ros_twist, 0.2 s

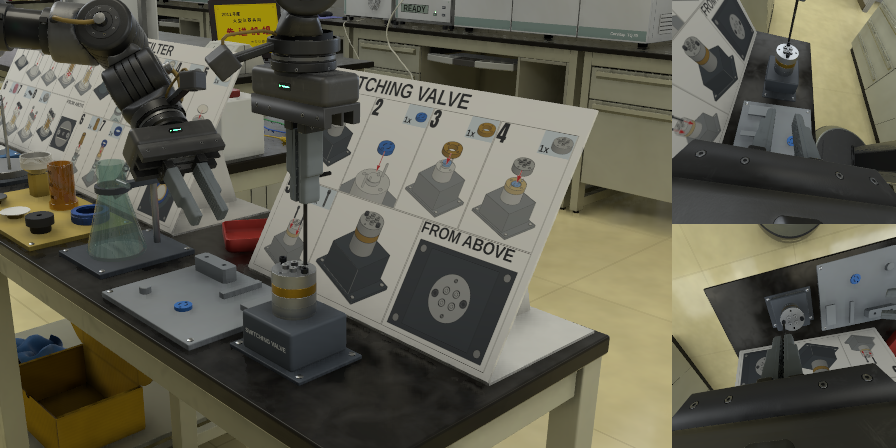R 600 -68 189, 0 0 -100, -18 98 0, 3. L 570 113 124, 7 -78 -62, -100 -9 0, 24. Base. Camera 194 -764 423, 51 80 -32, 84 -54 0

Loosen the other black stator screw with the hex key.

right_twist: {linear: {x: 0.000, y: -0.002, z: -0.011}, angular: {x: 0.00, y: 0.00, z: 0.00}}
right_gripper: {position: 0.000}
left_twist: {linear: {x: 0.000, y: 0.000, z: 0.000}, angular: {x: 0.00, y: 0.00, z: 0.00}}
left_gripper: {position: 0.024}
cmd_vel: {linear: {x: 0.000, y: 0.000}, angular: {z: 0.00}}
